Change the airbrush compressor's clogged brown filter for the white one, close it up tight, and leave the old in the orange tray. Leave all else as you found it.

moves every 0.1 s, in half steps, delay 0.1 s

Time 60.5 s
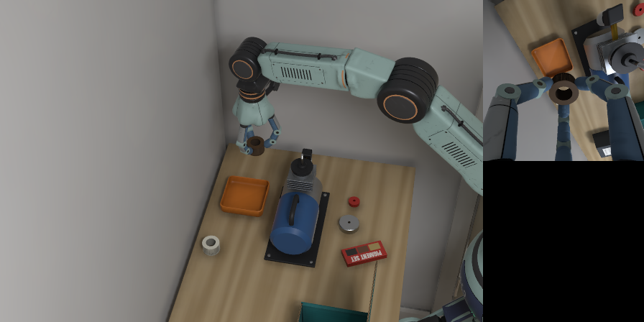C546 R489842594501600500541500409036t500475646i522513646m477514646e566769556

R475606510
R477604510
R479590507
R483570505
R488544502
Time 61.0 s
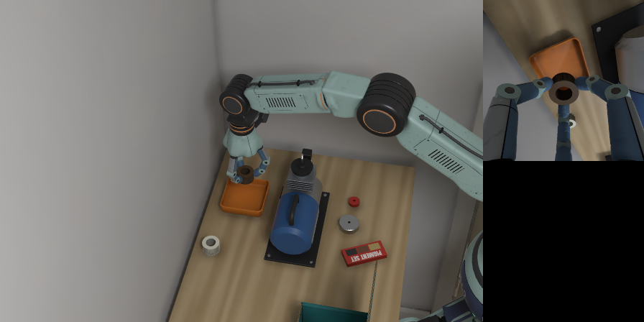C546 R483865596500600500541500409036t500475646i522513646m477514646e559779559

R494518501
hold
hold
Rt500509497m510493496
R498506502
R494522503
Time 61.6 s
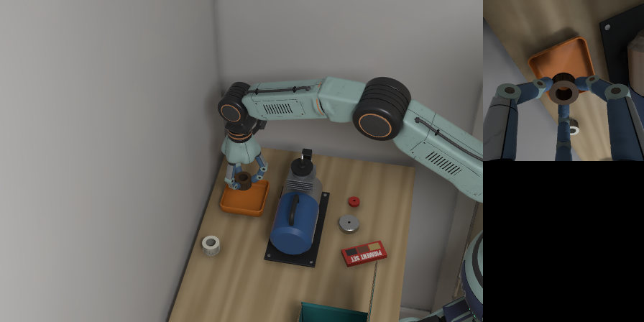C546 R482869596500600500541500409036t500475646i522513646m477514646e557783559

R492536503
R494544503
R498544500
R500536500
R500526500
